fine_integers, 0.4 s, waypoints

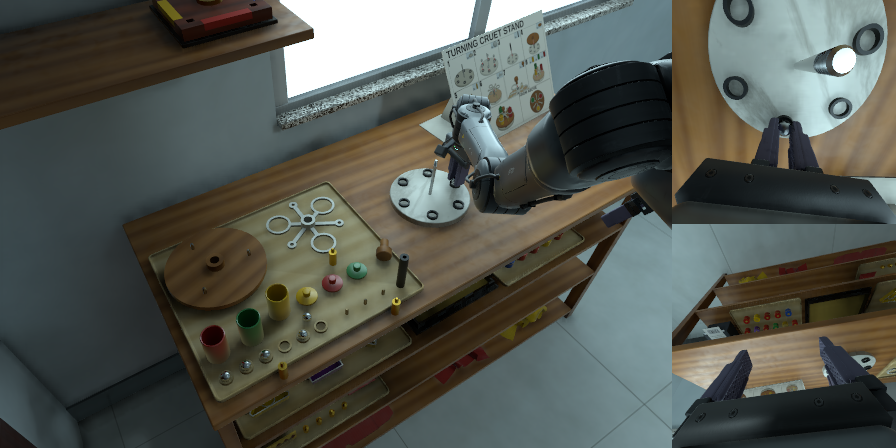R 287 -158 144, 40 14 -91, -34 94 0, 94. L 572 100 43, 0 0 -100, 97 26 0, 18. Base. Camera -324 625 923, 67 -15 -73, -22 -98 0
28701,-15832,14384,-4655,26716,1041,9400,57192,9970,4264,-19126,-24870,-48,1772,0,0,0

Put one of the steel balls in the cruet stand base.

28704,-15813,14469,-4657,26715,1044,9400,57192,9970,3864,-19061,-24923,-19,3072,15,-38,3
